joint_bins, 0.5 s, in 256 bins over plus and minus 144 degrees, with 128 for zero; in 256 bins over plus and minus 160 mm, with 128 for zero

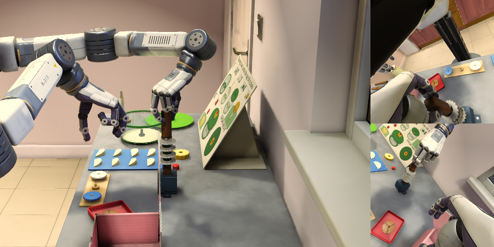R joints 89 53 -70 132 73 -83 53, 448 -126 267, 0 0 -100, 90 43 0, 58, tips 15 10 124, 24 83 126, 7 83 125, -10 40 66, -21 39 59. L joints 94 12 -89 40 125 -112 -114, 599 99 229, 1 -1 -100, 87 50 0, 18, tips 16 -30 124, 24 -63 125, 6 -63 125, -10 -43 56, -22 -42 51. Torso joints 692. Base. Camera 622 -1368 736, 2 94 -34, 100 -2 0

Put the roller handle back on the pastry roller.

128 128 128 128 128 128 128 154 128 128 128 128 128 128 128 128 128 128 128 128 128 128 128 129 132 125 134 134 135 137 83 126 150 133 129 112 131 128 115 130 128 129 129 128 129 129 128 128 128 128
